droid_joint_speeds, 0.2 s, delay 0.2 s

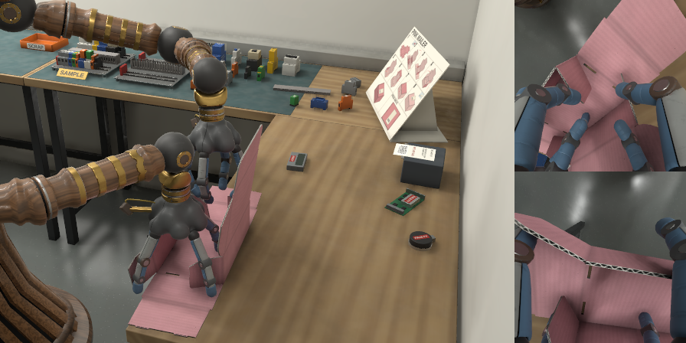R joints 35 72 -89 92 71 -91 -3, 721 -135 867, 1 -1 -100, 51 86 0, 195, tips 0 -109 180, 110 0 179, 0 111 178, -110 1 179. L joints 33 74 -82 96 74 -89 -30, 731 68 950, 10 -14 -99, 2 99 -14, 67, tips 0 44 179, 40 -12 178, 0 -43 179, -46 -1 180. Torso joints 314. Base. Camera 1183 -1113 1707, -25 84 -49, 95 30 2

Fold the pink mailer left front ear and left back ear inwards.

[0.00, 0.00, 0.00, 0.00, 0.00, 0.00, 0.00, 0.04, 0.000, 0.000, 0.000, 0.000, 0.000, 0.000, 0.000, -0.005, 0.003, 0.000, 0.000, 0.000, 0.01, 0.00, 0.00, 0.01, 0.00, -0.01, 0.00, 0.65, 0.000, 0.000, 0.000, 0.011, 0.017, 0.002, 0.000, 0.000, 0.000, 0.000, 0.000, 0.000, 0.000, 0.000, 0.000, 0.00]
